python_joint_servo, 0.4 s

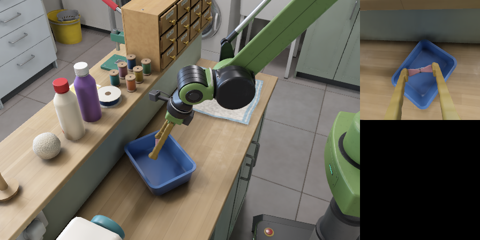R joints -18 21 140 -6 67 15, 697 188 118, 39 3 -92, 8 -100 0, 67. Torso joints 321. Camera 461 844 837, 18 -72 -67, -97 -25 1
arm.servo_j([-0.318, 0.370, 2.446, -0.104, 1.162, 0.258])
arm.gripper.move(0.067)
torso.move(0.321)

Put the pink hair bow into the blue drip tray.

arm.servo_j([-0.310, 0.386, 2.480, -0.104, 1.164, 0.239])
arm.gripper.move(0.061)
